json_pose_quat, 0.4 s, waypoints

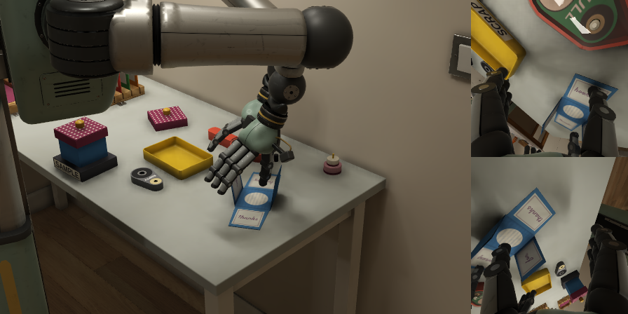R 384 -23 87, -41 8 -91, -86 -35 37, 126, tips 0 -76 145, 23 74 147, 0 74 147, -23 74 147. L 447 141 50, -48 0 -88, 77 -49 -42, 126, tips 0 76 145, 23 -74 146, 0 -74 146, -23 -74 147. Base. Camera -46 -1150 807, 30 82 -48, 93 -36 -2
{"right": {"position": [0.384, -0.023, 0.087], "rotation": [0.091, 0.797, -0.564, -0.196], "gripper": 0.126, "thumb": [0.000, -0.076, 0.145], "index": [0.023, 0.074, 0.147], "middle": [0.000, 0.074, 0.147], "ring": [-0.023, 0.074, 0.147]}, "left": {"position": [0.447, 0.141, 0.050], "rotation": [0.123, -0.836, -0.491, 0.213], "gripper": 0.126, "thumb": [0.000, 0.076, 0.145], "index": [0.023, -0.074, 0.146], "middle": [0.000, -0.074, 0.146], "ring": [-0.023, -0.074, 0.147]}, "base": [0.000, 0.000, 0.000]}

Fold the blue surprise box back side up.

{"right": {"position": [0.368, -0.002, 0.079], "rotation": [0.063, 0.716, -0.663, -0.206]}, "left": {"position": [0.447, 0.142, 0.047], "rotation": [0.130, -0.833, -0.492, 0.216], "thumb": [0.000, 0.079, 0.144]}}
